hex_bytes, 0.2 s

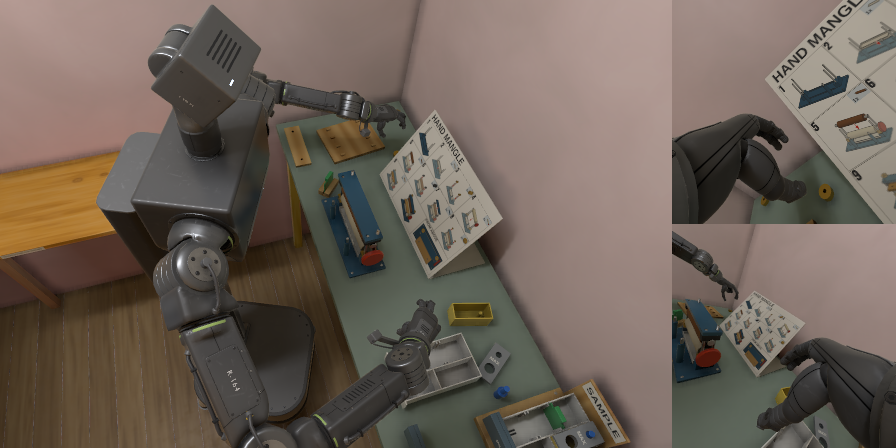R 203 956 377, -5 90 43, 64 -29 71, 67, tips 13 0 105, 20 79 106, 5 79 106, -8 34 55, -18 33 50. L 217 1028 1044, 34 93 12, -87 36 -33, 53, tips 13 -8 104, 20 -75 106, 5 -72 105, -8 -34 55, -18 -33 50. Base. Camera 2050, 3 83 55, 100 -3 0

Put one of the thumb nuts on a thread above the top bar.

8008008008008008002B08008008008008008008008008008008008008008008007967B49996E17E577A5478008618018008008008007C280D7F380180980080D80D800800800
